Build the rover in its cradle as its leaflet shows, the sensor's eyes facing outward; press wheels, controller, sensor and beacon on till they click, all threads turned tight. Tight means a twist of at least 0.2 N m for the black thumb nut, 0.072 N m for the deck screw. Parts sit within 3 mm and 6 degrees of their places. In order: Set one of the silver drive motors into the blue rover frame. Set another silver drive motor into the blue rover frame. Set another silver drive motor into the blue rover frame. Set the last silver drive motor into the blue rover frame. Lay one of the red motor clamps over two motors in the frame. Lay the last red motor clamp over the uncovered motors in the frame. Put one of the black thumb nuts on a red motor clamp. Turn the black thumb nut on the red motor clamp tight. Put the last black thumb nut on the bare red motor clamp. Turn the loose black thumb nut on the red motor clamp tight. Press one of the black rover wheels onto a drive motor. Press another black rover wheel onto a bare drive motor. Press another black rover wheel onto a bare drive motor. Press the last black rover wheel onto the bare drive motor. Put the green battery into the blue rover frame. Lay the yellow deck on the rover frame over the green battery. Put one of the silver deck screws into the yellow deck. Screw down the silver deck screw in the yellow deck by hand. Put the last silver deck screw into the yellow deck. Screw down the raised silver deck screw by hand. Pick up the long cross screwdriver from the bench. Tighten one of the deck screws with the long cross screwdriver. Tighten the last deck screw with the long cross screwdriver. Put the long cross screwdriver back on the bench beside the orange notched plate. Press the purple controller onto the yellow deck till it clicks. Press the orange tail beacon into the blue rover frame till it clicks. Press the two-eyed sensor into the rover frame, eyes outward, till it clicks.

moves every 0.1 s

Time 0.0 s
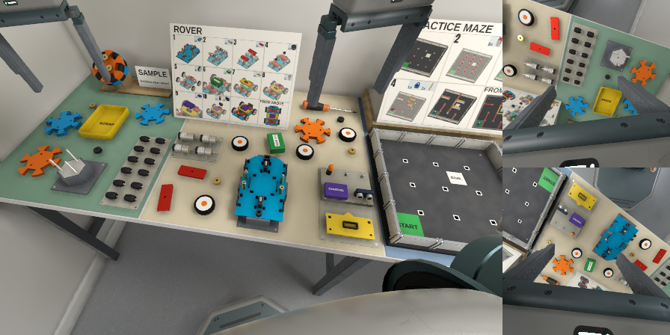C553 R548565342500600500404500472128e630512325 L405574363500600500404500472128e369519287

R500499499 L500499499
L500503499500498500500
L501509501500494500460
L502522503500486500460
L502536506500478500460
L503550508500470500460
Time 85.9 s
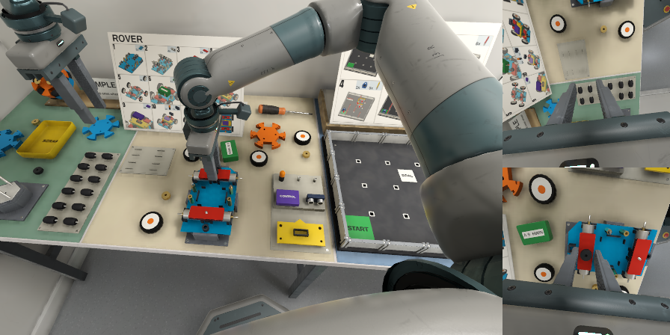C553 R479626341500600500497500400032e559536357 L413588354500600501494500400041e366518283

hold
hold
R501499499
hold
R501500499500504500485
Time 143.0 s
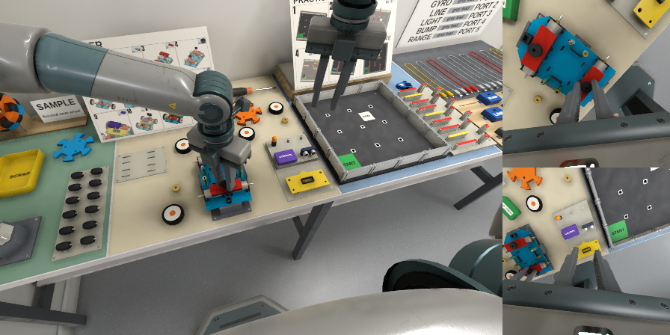C553 R545586361500600500597500477032e625519331 L486627331500600500583500445023e407533316

L499499499500574500500
L499499499500575500500
L499499499500575500500
L499499499500574500500e498502500
L499499499500574500500
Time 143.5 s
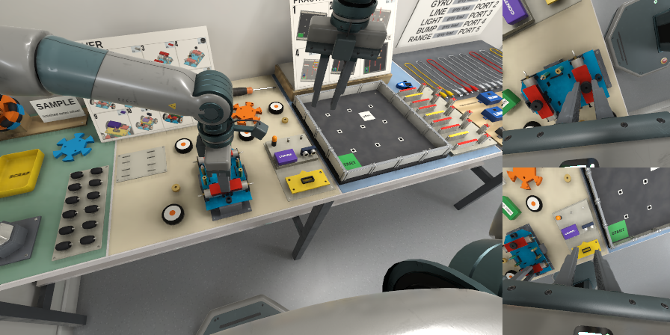C553 R545586361500600500597500477032e625519331 L486626331500600500494500400023e407534316

L499499499500574500500
L499499499500574500500
L499499499500574500500e499502500
L499499499500574500500
L499499499500574500500
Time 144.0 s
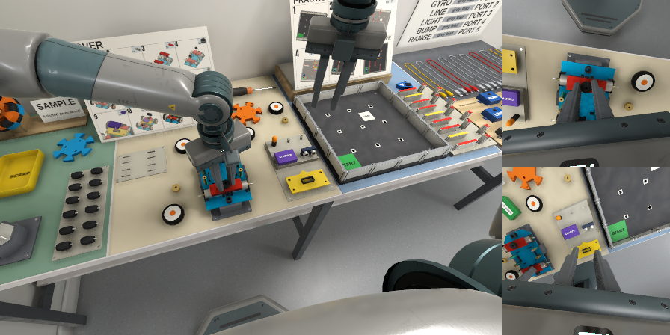C553 R545586361500600500597500477032e625519331 L486627331500600500411500455023e406535316

L499499499500574500500
L499499499500574500500e499501500
L499499499501575500500
L500499499501575500500
L500499499501575500500
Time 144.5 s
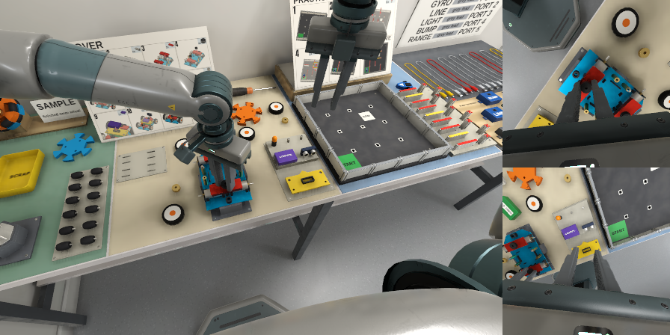C553 R545586361500600500597500477032e625519331 L486627331500600500416500554023e406536316

L500499499501574500500
L500499499501558500500
L500499499500536500500
hold
hold
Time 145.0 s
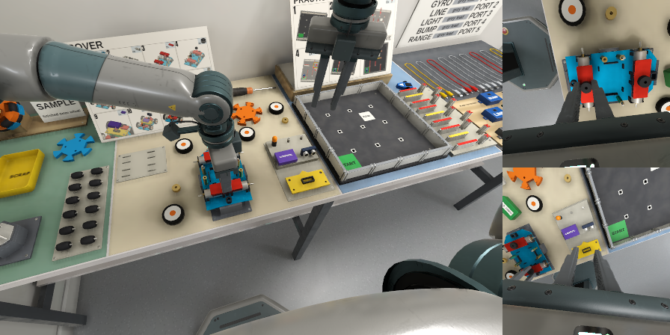C553 R545586361500600500597500477032e625519331 L486627331500600500471500596023e406537316

hold
hold
L500499499501501500510
hold
hold
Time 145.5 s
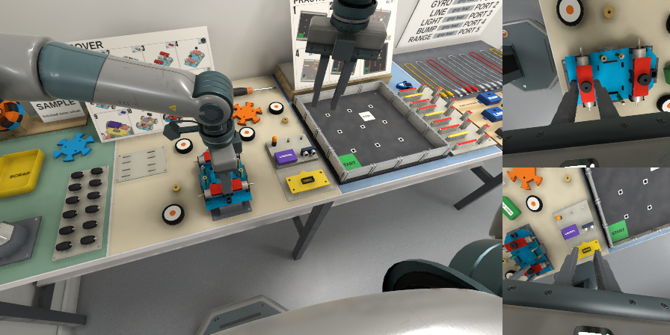C553 R545586361500600500597500477032e625519331 L487627331500600500472499596033e406537316

hold
L499498498
L499496499500498499500
L499493499500495499500
L499488499500490500500e500492499
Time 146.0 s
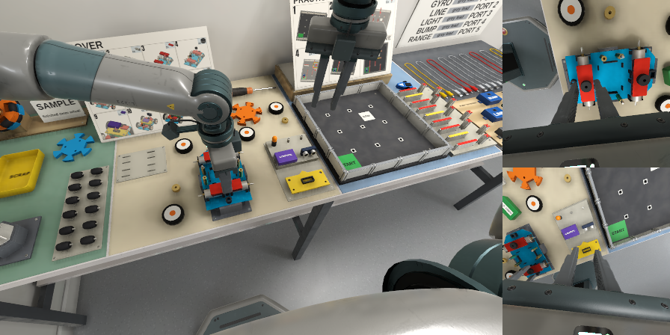C553 R545586361500600500597500477032e625519331 L486625331500600501470500595033e406536316

L498484500500485500500e499487498
L494481505502480500500
L488483514505476499500
L477488528510472497500
L467494541514469496540
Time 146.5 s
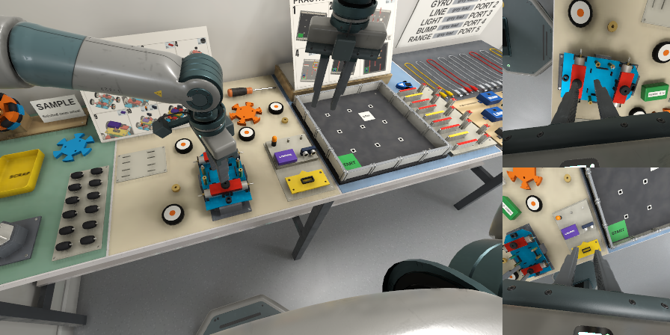C553 R545586361500600500597500477032e625519331 L482619337501600507442494581033e402531314

L458499551518467494540
L453501558520465493538
L451504560521465491500
L451506561521465489500e464519481
L452511560521466487500
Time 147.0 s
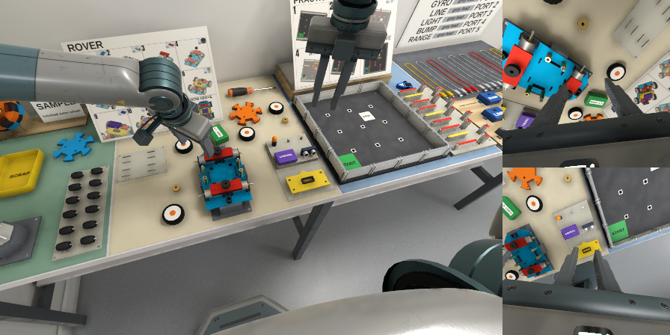C553 R545586361500600500597500477032e625519331 L463621361502594535410486541076e388534307

L453516557520468486500
L458523551518472486500
L464526543516477487500
L473524532512484490500
L483518520509490493500
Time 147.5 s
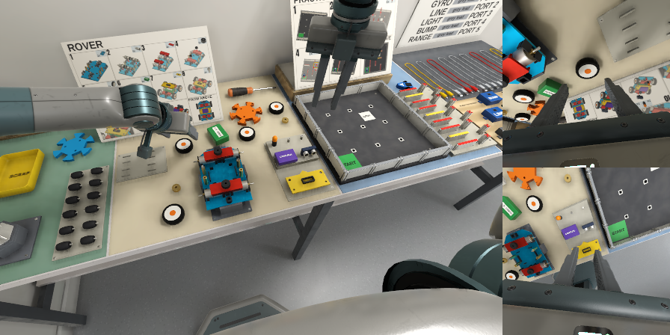C553 R545586361500600500597500477032e625519331 L448630379502584555400498506076e378549300

L491510510
hold
L499501500501499500500
hold
hold
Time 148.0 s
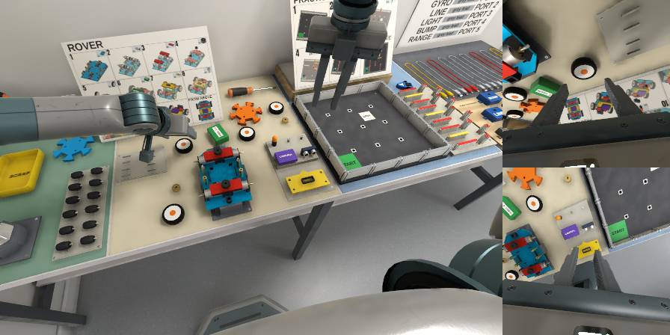C553 R545586361500600500597500477032e625519331 L447632381501582557400500503076e376553299

L500502500
L500506500
L500513500
L500518500
L500521500
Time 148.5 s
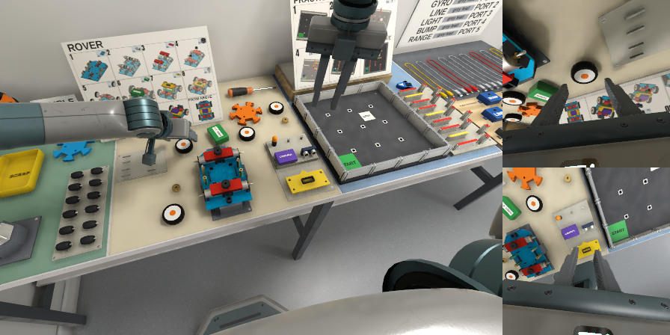C553 R545586361500600500597500477032e625519331 L447636382501582557400500503076e377555299

L500520499
L500516499
L500511499
L500506499
hold
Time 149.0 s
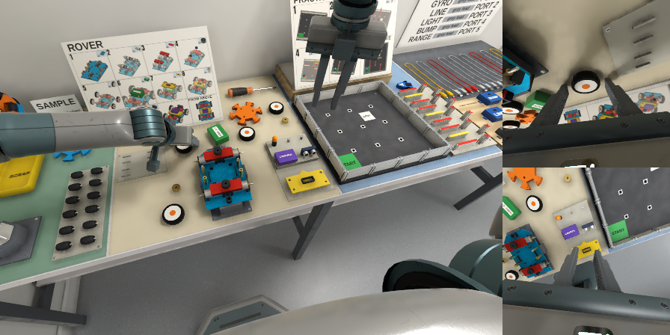C553 R545586361500600500597500477032e625519331 L447642382501582557400500503076e378560300

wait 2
L500499499500500500460
L500499499500500500460
L500499499500500500460
L499499499500500500490
L499499499500500500490
L499499499500500500490
hold
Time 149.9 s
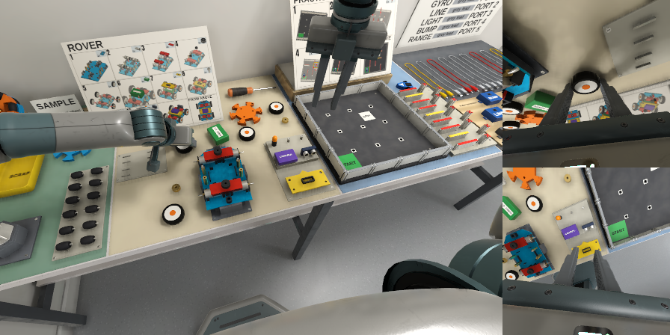C553 R545586361500600500597500477032e625519331 L447642382501582557400500503056e378560300

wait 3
L500496499
L500493499
L500485498500500499500
L500479498500499498500
L500473495499495492500
